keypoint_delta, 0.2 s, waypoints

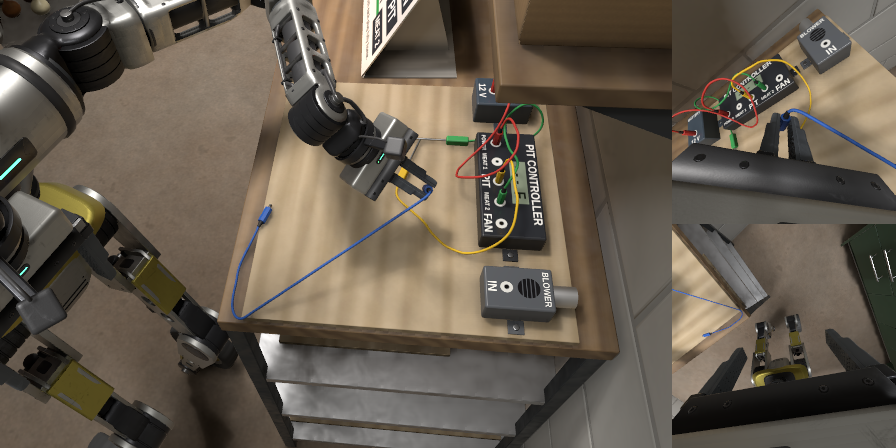R -275 473 216, 0 100 0, -45 0 -89, 110. L 101 687 519, 71 70 -5, -57 54 -62, 12. Base. Camera 1667, -4 83 55, 100 4 0

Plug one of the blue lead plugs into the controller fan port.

R500501501499501499499500499 L558529509535448463513476461 B500500500
